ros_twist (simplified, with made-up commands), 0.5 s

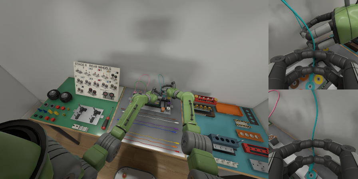R 763 -106 961, 71 53 -47, 60 -80 0, 0, tips 18 -7 132, 18 5 133, -18 6 132, -18 -6 132. L 675 -68 963, 69 -56 -47, -63 -78 0, 0, tips 18 7 132, 18 -6 132, -18 -7 132, -18 7 132. Base. Camera 112 15 1633, 65 14 -75, 21 -98 0

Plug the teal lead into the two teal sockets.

right_twist: {linear: {x: 0.002, y: -0.006, z: -0.022}, angular: {x: 0.00, y: 0.00, z: 0.00}}
right_gripper: {position: 0.000}
right_thumb: {thumb_x: 0.000, thumb_y: 0.000, thumb_z: 0.000}
right_index: {index_x: 0.000, index_y: 0.000, index_z: 0.000}
right_middle: {middle_x: 0.000, middle_y: 0.000, middle_z: 0.000}
right_ring: {ring_x: 0.000, ring_y: 0.000, ring_z: 0.000}
left_twist: {linear: {x: -0.007, y: 0.004, z: -0.018}, angular: {x: 0.00, y: 0.00, z: 0.00}}
left_gripper: {position: 0.000}
left_thumb: {thumb_x: 0.000, thumb_y: 0.000, thumb_z: 0.000}
left_index: {index_x: 0.000, index_y: 0.000, index_z: 0.000}
left_middle: {middle_x: 0.000, middle_y: 0.000, middle_z: 0.000}
left_ring: {ring_x: 0.000, ring_y: 0.000, ring_z: 0.000}
cmd_vel: {linear: {x: 0.000, y: 0.000}, angular: {z: 0.000}}
